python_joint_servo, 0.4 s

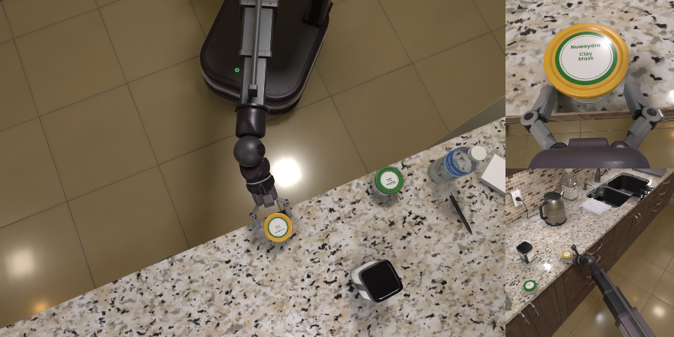R joints -19 108 104 36 -39 137, 826 338 931, 62 60 -51, 69 -72 0, 70. Torso joints 530. Camera 945 330 2020, -20 -8 -98, -38 92 0
arm.servo_j([-0.326, 0.108, 0.104, 0.626, -0.680, 2.395])
arm.gripper.move(0.070)
torso.move(0.530)

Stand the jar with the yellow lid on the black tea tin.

arm.servo_j([-0.339, 0.119, 0.114, 0.609, -0.676, 2.416])
